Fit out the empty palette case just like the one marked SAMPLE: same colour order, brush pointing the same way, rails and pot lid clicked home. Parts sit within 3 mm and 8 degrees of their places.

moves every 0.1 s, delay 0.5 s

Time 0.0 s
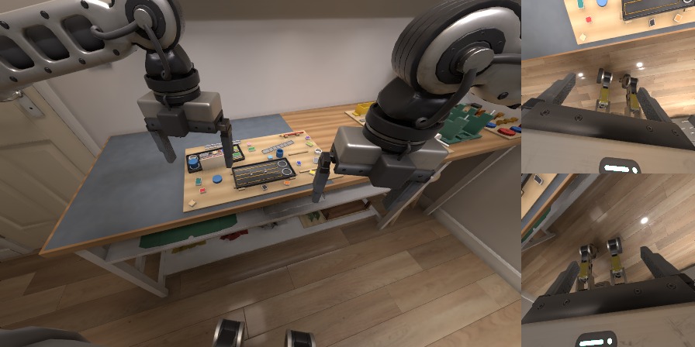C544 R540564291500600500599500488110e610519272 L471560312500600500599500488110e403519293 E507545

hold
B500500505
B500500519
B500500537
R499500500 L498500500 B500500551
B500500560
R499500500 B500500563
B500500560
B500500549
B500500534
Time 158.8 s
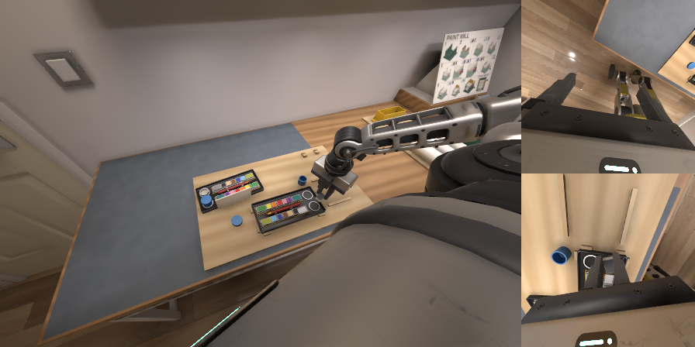C550 R549622327500600500559500419018e606531307 L402557245500600500583500555110e382524179 E466550

R498501499
hold
hold
hold
hold
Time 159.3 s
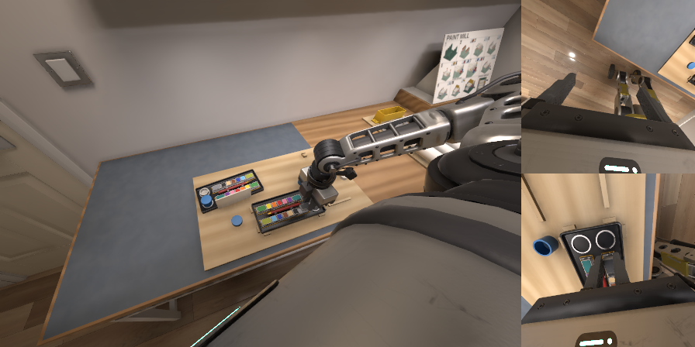C550 R539625321500600500533500406018e602535312 L402557244500600500583500555110e382524179 E466550

hold
R500503500
R500506500500501500500
R500507500
R500507500
R499505500
R499504500
R500503500
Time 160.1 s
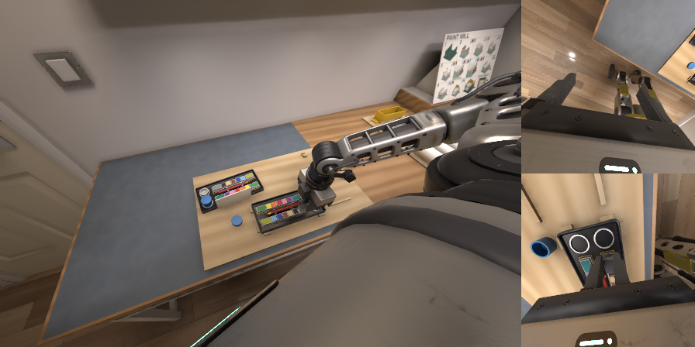C550 R539626320500600500532500405018e601536313 L402557245500600500583500555110e382524179 E466550

hold
hold
hold
R500500500500500500510
R500500500500500500506
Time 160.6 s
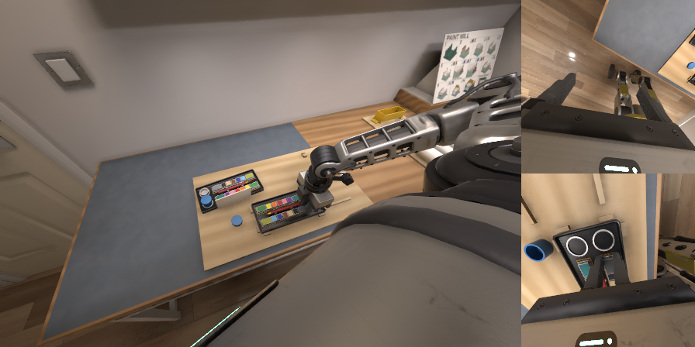C550 R539629320500600500531500405018e601537314 L402557245500600500583500555110e382524179 E466550

hold
hold
hold
hold
R500496500
R501491500
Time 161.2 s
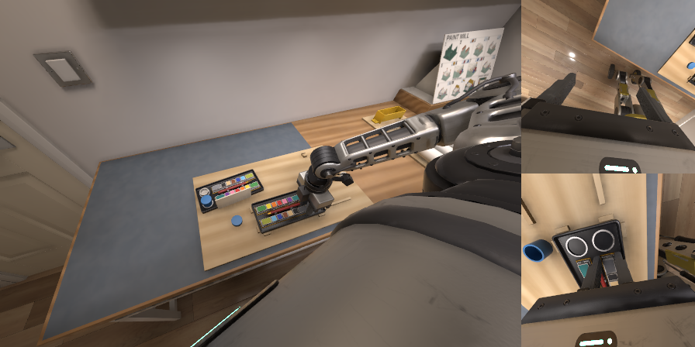C550 R539629320500600500531500405024e601537314 L402557245500600500583500555110e382524179 E466550

R502484501
R504479504500500500519
R512483511
R521491517
R529497524
R535500529
R538502531e510495484 Le499500500
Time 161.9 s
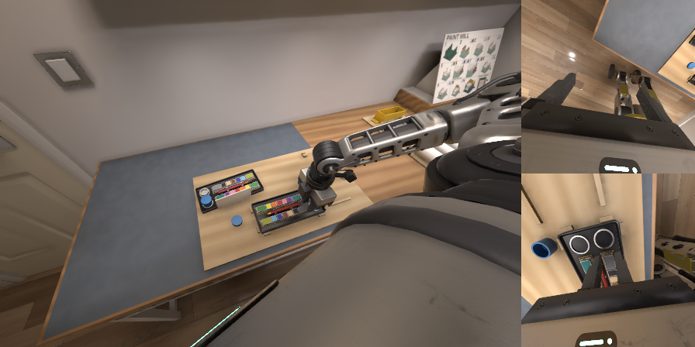C550 R540623321500600500531500405026e603534311 L402557244500600500583500555110e382524179 E466550

R538502532
R538504532
R539506531
R537506531
R534505529
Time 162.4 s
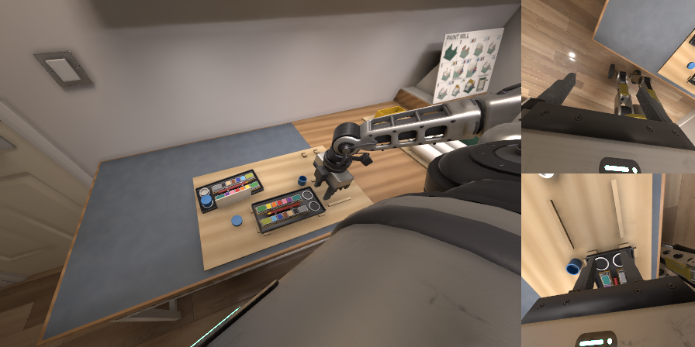C550 R556621334500600500531500405043e609529302 L402557245500600500583500555110e382524179 E466550

R527504523
R520504516
R511503509
R504501503
R501500501
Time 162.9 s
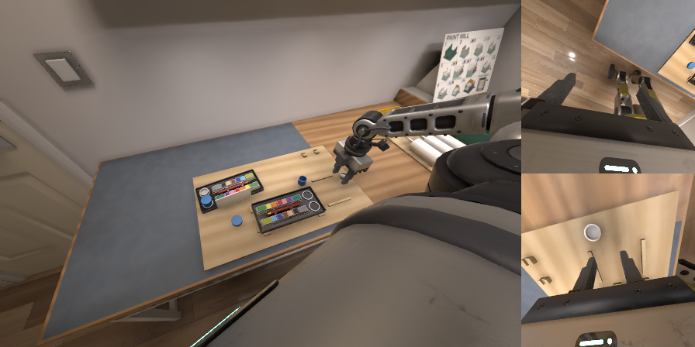C550 R576623350500600500531500405043e610528301 L402557245500600500583500555110e382524179 E466550

hold
hold
hold
hold
R500505500
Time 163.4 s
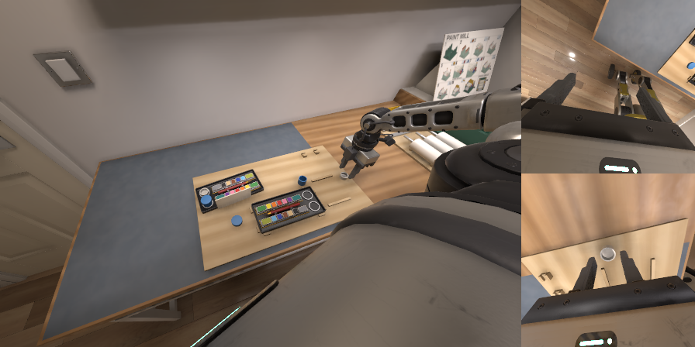C550 R582624355500600500531500405043e609529302 L402557244500600500583500555110e382524179 E466550

R500510500
R500511500
R500510500
R500507500
R500504500
R500502500
hold
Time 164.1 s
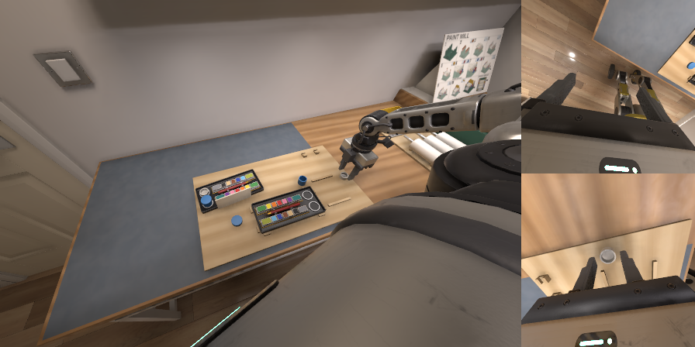C550 R582627355500600500531500405043e609529304 L402557245500600500583500555110e382524179 E466550

hold
R500500500500500500460
R500500500500500500460
R500500500500500500462
hold
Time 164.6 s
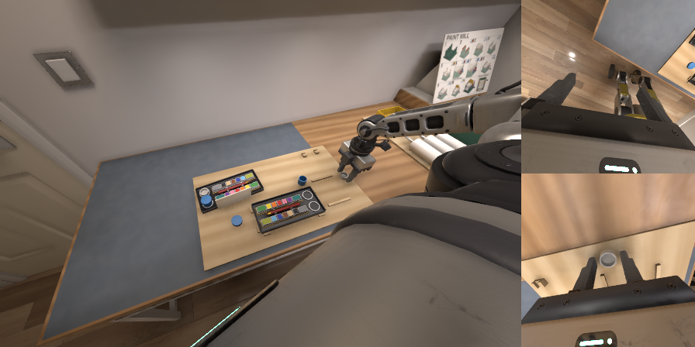C550 R582630355500600500531500405043e608530305 L402557245500600500583500555110e382524179 E466550

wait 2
R500496500
R500491500
R498482498
R495476495
R488480489
R479488481
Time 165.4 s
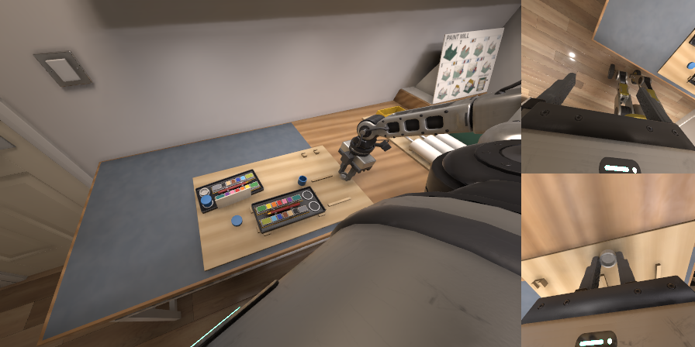C550 R582629355500600500531500405029e608530304 L402557245500600500583500555110e382524179 E466550

R470495473e504501495
R465499467
R462503465
R462506464
R462507465
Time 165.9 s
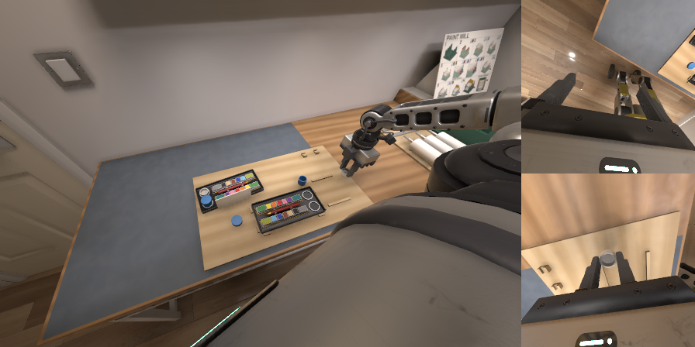C550 R577620350500600500531500405029e611527299 L402557245500600500583500555110e382524179 E466550

R464507466
R471507472
R479505480
R488503488
R495502495
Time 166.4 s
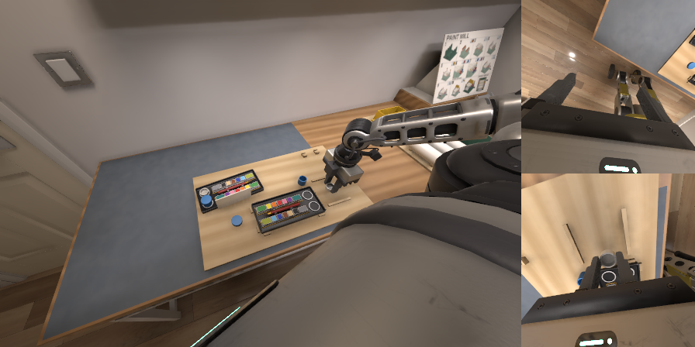C550 R557622332500600500531500405029e610529302 L402557245500600500583500555110e382524179 E466550

R498501499
hold
hold
hold
hold
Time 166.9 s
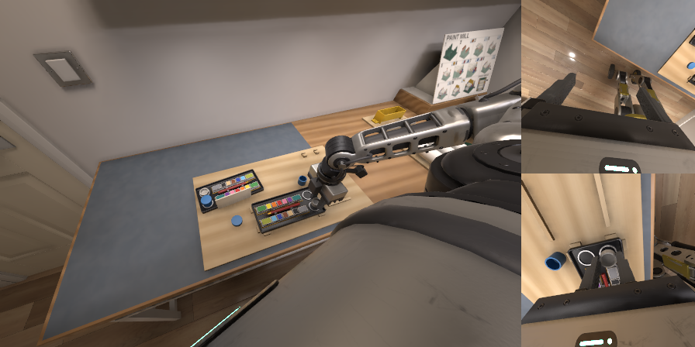C550 R547624323500600500531500405029e606532307 L402557244500600500583500555110e382524179 E466550

R500504500
R500508500500499500500
R500509501
R501507501
R501506500
R500505499
R499503500
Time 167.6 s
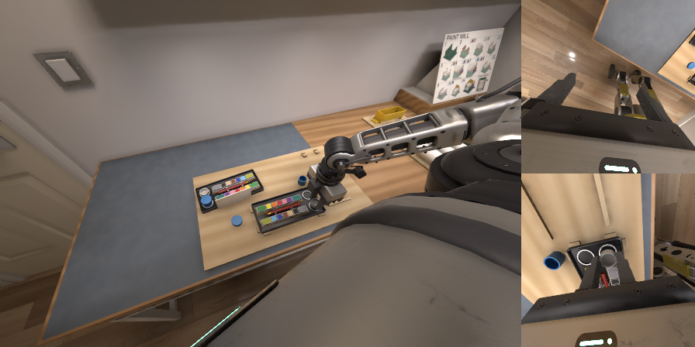C550 R546625323500600500531500405029e605532308 L402557244500600500583500555110e382524179 E466550

hold
R500501500
hold
hold
R500500500500500500510
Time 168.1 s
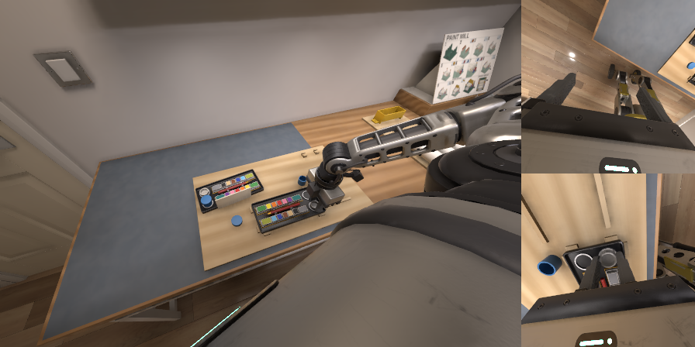C550 R546629323500600500532500405029e604533309 L402557245500600500583500555110e382524179 E466550

R500500500500500500504
hold
hold
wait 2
R500496500
R500491500
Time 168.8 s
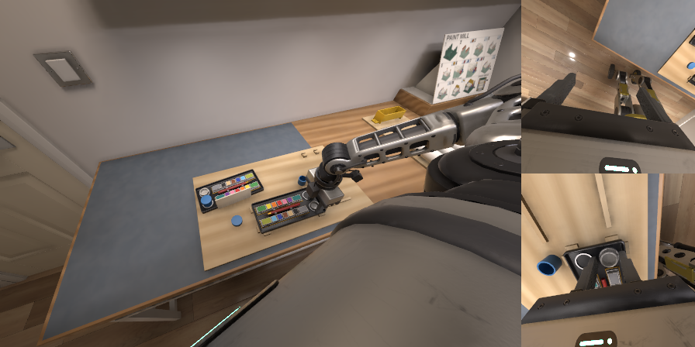C550 R546629323500600500532500405033e604533309 L402557245500600500583500555110e382524179 E466550

R500485501500499500500
R500482502500496500510
R499486505500491500500
R498493508500487500500
R496498514500484500500
R495500519500481500500
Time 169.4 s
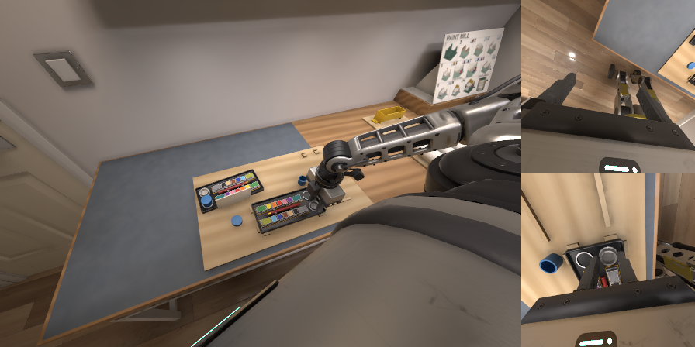C550 R546625323500600500533500405033e606532308 L402557244500600500583500555110e382524179 E466550

R494500524500480500500
R494500527500481500500
R493500528500481500500
R493500527500480500500
R494500525500480500500
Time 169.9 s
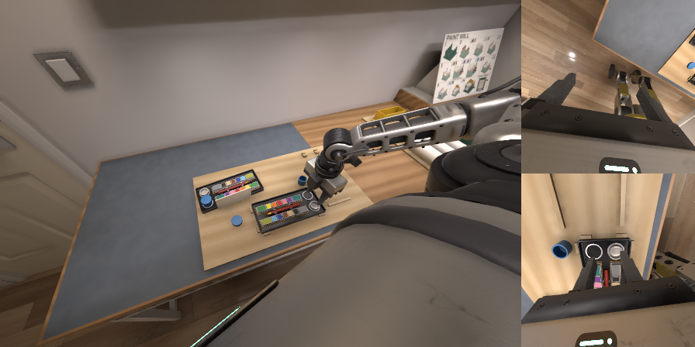C550 R545621329500600500556500417043e605532309 L402557245500600500583500555110e382524179 E466550

R495500522500481500500
R496500516500483500500
R497500510501485500500e494498507
R499500506501489500500e496497504
R500500504500494500500e499500501
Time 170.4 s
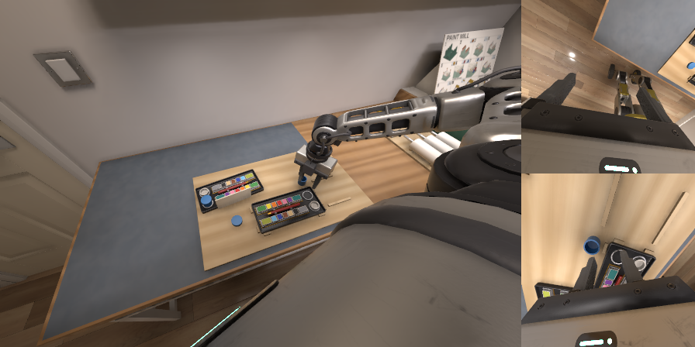C550 R542621343500600500582500442043e600535315 L402557245500600500583500555110e382524179 E466550

hold
hold
hold
hold
hold
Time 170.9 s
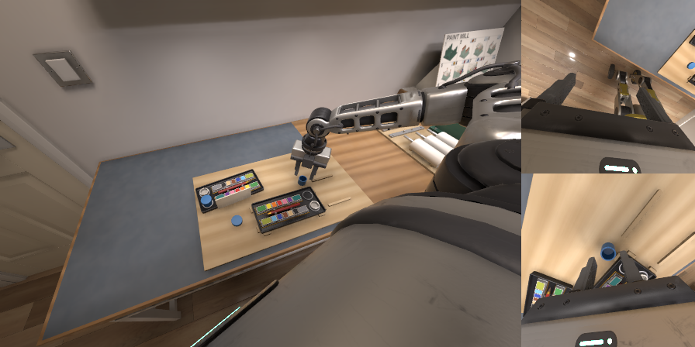C550 R541621349500600500593500463043e597535317 L402557244500600500583500555110e382524179 E466550

R500506500
R500511500
R500513499
R500512500
R500509500
R500505500
R500502500
